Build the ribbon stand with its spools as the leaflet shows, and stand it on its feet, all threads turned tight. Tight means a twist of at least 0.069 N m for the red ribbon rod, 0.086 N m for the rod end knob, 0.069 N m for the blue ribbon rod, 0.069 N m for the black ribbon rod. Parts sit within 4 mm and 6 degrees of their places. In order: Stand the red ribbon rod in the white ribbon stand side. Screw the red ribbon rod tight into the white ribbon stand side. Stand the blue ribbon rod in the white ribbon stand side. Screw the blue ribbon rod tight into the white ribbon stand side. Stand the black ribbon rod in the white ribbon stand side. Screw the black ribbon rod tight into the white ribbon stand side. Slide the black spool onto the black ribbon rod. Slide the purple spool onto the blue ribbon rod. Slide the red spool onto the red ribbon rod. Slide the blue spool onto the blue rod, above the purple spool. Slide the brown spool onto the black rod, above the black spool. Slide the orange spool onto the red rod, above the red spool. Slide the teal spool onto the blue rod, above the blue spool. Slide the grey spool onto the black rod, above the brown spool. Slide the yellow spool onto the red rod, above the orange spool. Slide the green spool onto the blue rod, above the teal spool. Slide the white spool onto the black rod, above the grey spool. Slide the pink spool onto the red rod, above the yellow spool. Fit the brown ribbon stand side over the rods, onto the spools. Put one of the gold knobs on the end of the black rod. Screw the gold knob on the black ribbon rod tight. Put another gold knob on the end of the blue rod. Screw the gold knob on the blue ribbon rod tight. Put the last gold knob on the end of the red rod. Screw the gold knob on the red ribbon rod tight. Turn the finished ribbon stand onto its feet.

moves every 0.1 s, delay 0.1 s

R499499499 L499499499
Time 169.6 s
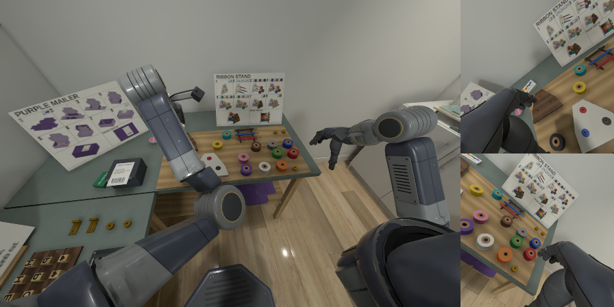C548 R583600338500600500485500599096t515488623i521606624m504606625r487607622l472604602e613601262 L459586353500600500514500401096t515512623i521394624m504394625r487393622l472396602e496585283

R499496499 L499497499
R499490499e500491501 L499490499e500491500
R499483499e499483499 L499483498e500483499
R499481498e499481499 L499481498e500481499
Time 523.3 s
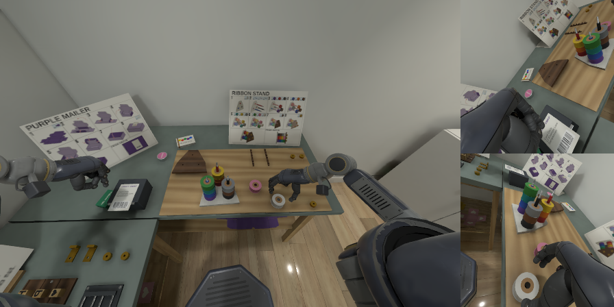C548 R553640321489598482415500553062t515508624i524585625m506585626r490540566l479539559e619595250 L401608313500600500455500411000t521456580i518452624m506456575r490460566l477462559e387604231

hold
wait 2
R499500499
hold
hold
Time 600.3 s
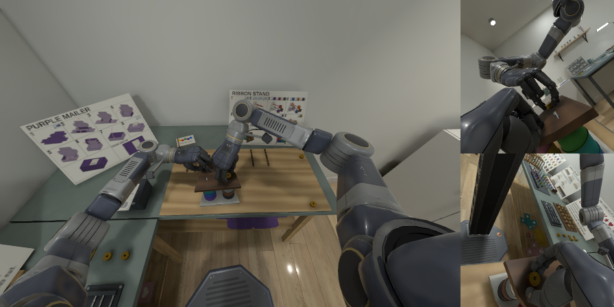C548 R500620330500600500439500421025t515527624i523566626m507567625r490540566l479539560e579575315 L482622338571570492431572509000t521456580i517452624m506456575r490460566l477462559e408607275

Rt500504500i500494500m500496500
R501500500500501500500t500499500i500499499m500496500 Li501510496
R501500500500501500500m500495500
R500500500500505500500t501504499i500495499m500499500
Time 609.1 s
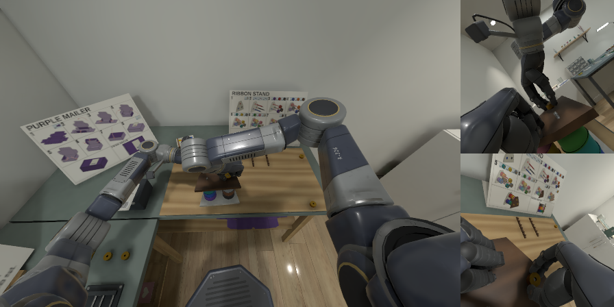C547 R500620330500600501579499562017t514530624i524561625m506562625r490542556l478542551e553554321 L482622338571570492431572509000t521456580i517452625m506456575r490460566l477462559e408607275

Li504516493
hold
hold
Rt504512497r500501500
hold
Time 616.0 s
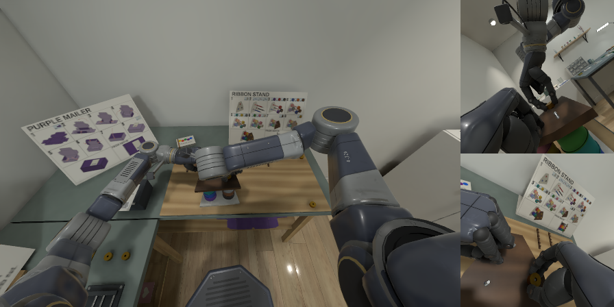C547 R500620330500600500550500587016t514530624i524560625m507563626r489543556l478541551e562558321 L482623338571570492431572509000t521456580i517452624m506456575r490460566l477462559e408607275

R501500499500526500500e478479498
R501499499499511500500
Li503514494
hold
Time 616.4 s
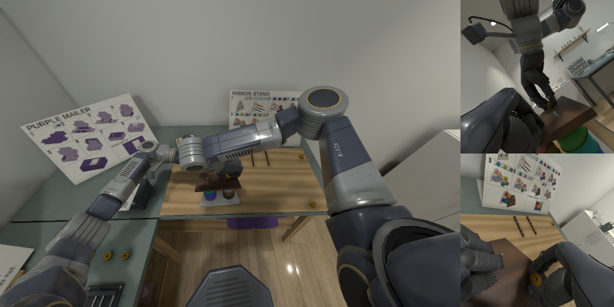C548 R500620330500600501579499562016t513531624i524559625m506564626r489543556l478541551e552548321 L482622338571569492431572509000t521456580i517451625m506456575r490460566l477462559e409607275

R501500500500500500500 Li504515493
Li504516493
Rt507512497
hold
R501500500
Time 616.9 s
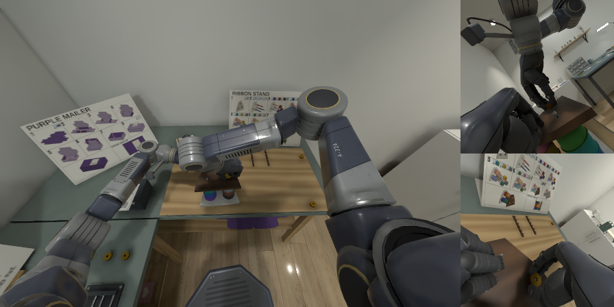C548 R500620330500600501579499561016t513531624i524559625m506563626r489543556l478541551e552548321 L482623338571570492431572509000t521456580i517450625m506456575r490460566l477462559e408607275

Li504517492
hold
Rt508512497
Li505519491
Rt505507498i499497499m500495498
R501500499500499500500t500501500i500499500m500499500e499495499
Rt500499500i500501500m500501500e498490498
Rt500497500i500503500m500503500
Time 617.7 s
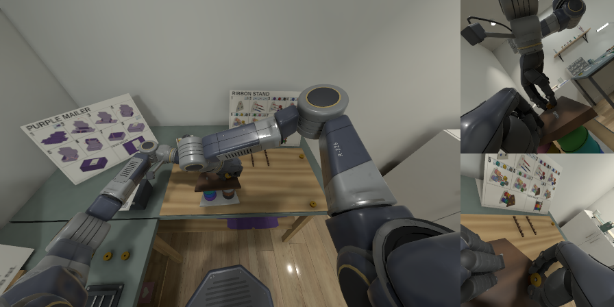C548 R500620330500600501579499562017t513530624i525560625m506564626r489543556l478541551e551547320 L482622338571569492431572509000t521456580i517451625m506456575r490460566l477462559e408607275

R501500500499490500500t500496500i500504500m500504500e504491498 Li506519491
R501500500499470500500t501494500i500509500m500506500r500499502l500500502 Li506520491
R501500500500456500500t501496501i500510500r500498504
R501500500500451500500t502498500i499506500m500502499r500499503l501498505 Li505519492
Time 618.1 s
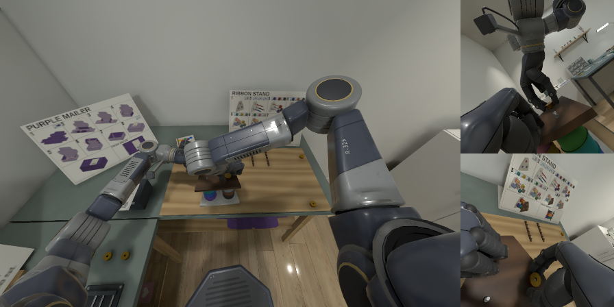C547 R500620330500600500557500582028t513525624i525567625m506569626r490542557l478541552e554543320 L482622338572569492431572509000t521456580i517451625m506456575r490460566l477462559e408607275

R500500500500450500500r500499506l501499503
R500500500500449500500t501500500l501497504e550490486
R500500500500459500500r500500504 Li504516493
R500499500500479501500r500500502l501499503
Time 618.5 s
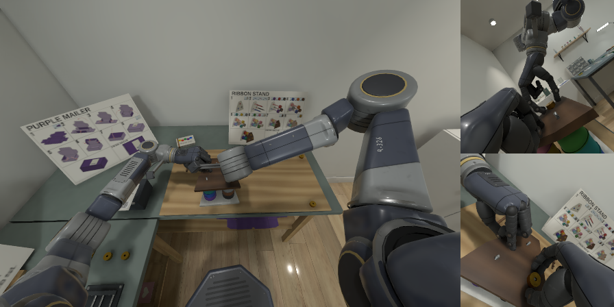C547 R500620330501600500486500599032t515524624i524571625m506570625r490541563l479539557e572539316 L482622338571570492431572509000t521456580i517453624m506456575r490460566l477462559e408607275

Rr500500502
hold
Rl500501501 Li504515493
R500500501r500500501
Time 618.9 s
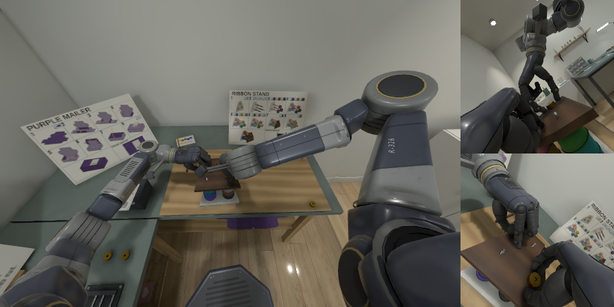C547 R500620330500600500476500597032t515523624i524571625m506570625r490541565l479539559e579538313 L482622338571570492431572509000t521456580i517453624m506456575r490460566l477462559e408607275

Li504515493
R500501501 Li504516493
R500501501
hold
hold
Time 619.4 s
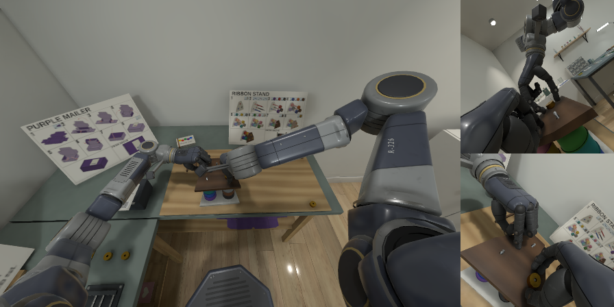C547 R500620330500600500476500597032t515523624i524571625m506570625r490541566l479539560e579539313 L482622338571570492431572509000t521456580i517452625m506456575r490460566l477462559e408607275

Rt500505500i500495500m500496500
R500500501500501500500
Rt500505500i500495500m500496500
Rt500505500i500495500m500496500
R500500500500501500500t500499500i500495500m500496500
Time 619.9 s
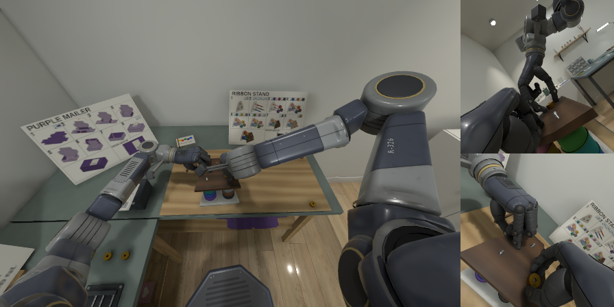C547 R500620330500600500477500597024t515527625i524566625m506566625r490541566l479539560e578539314 L482622338571570492431572509000t521456580i517452624m506456575r490460566l477462559e408607275

Rt500499500i500495500m500496500
R500501500500501500500i500495500m500495500
Ri500495500m500495500 Li504515493
R500500500500501500500t500504499i499498499m500499499
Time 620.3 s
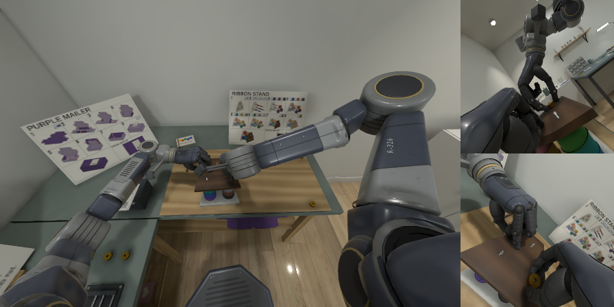C547 R500620330500600500478500598020t515527625i524561626m506562625r490541566l479539560e578539314 L482622338571570492431572509000t521456580i517452624m506456575r490460566l477462559e408607275

R500500500500502500500t501511497i499496498m500497498r500500498l500500498
R500501499500509500500t502518495i498494497m500494497r500500497e488498503 Li504516493
R500500500500517500500t502516496l501500497 Li504517492
R500500500500522500500t502511497r500500497 Li505518492
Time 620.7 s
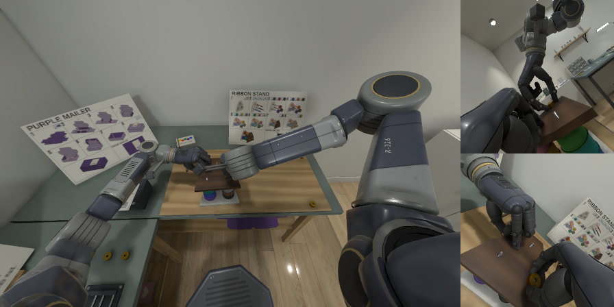C547 R500620330500600501485499599017t514529624i524559625m506562625r490541564l478539558e576538314 L482622338571570492431572509000t521456580i517451625m506456575r490460566l477462559e408607275

R500500500500525500500i499495498r500500497l501501497 Li504517492
R501500500500525500500t505513497i499494498e475505507
R501500500499525500500t507515496m499492496r500500497l500500498 Li504518492
R501500500499525499500t508516496i498493498m499491496l500500498 Li505518492
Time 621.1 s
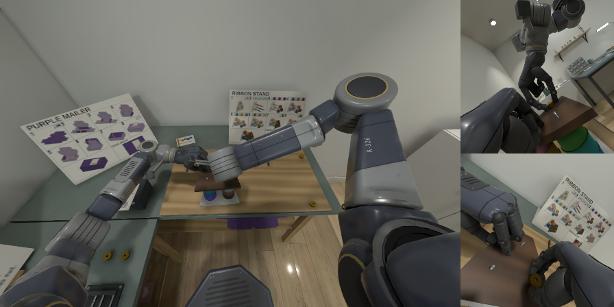C547 R500620330500600501520499598016t510530624i524558625m507562625r490541561l479540555e566541318 L482622338571570492431572509000t521456580i517451625m506456575r490460566l477462559e408607275

R501500500500525499500t509516496m499490496r500501497e477506504
R501500500500526500500t510515496r500501497l500501498
R502500500500526500500l500501498
R502500500500525500500e481504501
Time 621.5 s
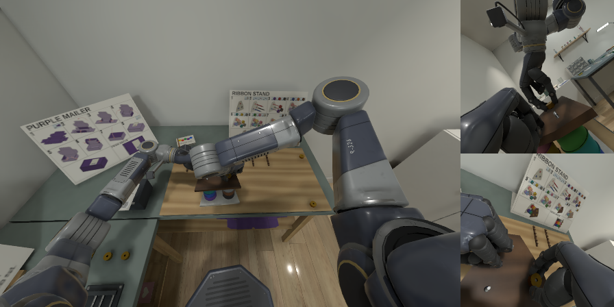C547 R500620330500600500551500586015t510530624i524558625m506563625r490541558l478540553e557544320 L482622338571569492431572509000t521456580i517451625m506456575r490460566l477462559e408607275

R501500499500523500500t512516496r500501499l500501499e481494499
R500500500500515500500 Li505518492
Rt513516496i498491497
Li505518492
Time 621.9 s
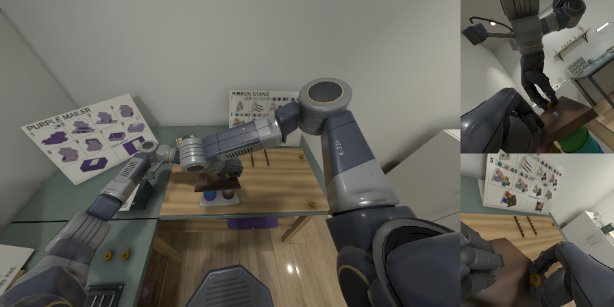C547 R500620330500600501578499562016t509530624i524559625m506562625r490542556l478542551e550544320 L482623338571570492431572509000t521456580i517452625m506456575r490460566l477462559e408607275

Rt514516495r500501499
Rt511512497i498493498m500493497
R499500501500501500500t504504499i499498499m500498499r499500500 Li504516492
Rt499499500i500501500m500501500r500499501 L501513500500500502500i504516493
R500500500t496498500i500502500m500502500 Li504516492
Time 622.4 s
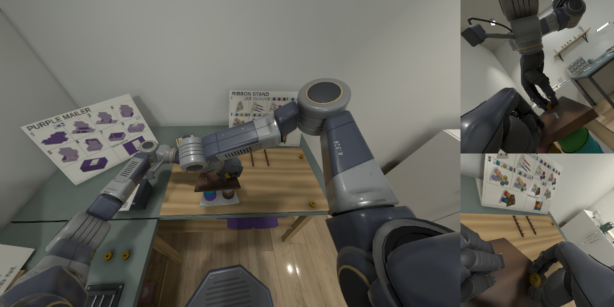C547 R500620330500600501579499562017t513529624i524560626m506562625r490543556l478542551e550544320 L482623338571570492431572509000t521456580i517453624m506456575r490460566l477462559e408607275

Rt497497500i500504500m500503500
Rt499496500i500504500m500503500
R501498500t502493500i500511500m500508500r500499502l501498502 L501510500i505518491
R502489501t504495500r500499506l500499503e504491498 L501501500i504517492
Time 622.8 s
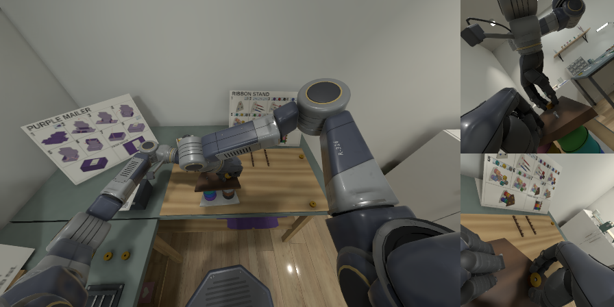C547 R500620330500600500579499561024t510526624i524563625m506566626r490542557l478542551e550544320 L482623338571569492431572509000t521456580i517452625m506456575r490460566l477462559e408607275

R506480503500498500500t504497500i500506500m500505500l501498506e509484496 L501490502
R522486512500493500500t503499500m500501500e527485495 L504479512500500505500i504515493
R539498520500488500500r500500502l500500502e546489493 L509473522500500508500i502506497
R550507525500485500500r500500502l500500502e554494490 L514486529501500511500i499495503
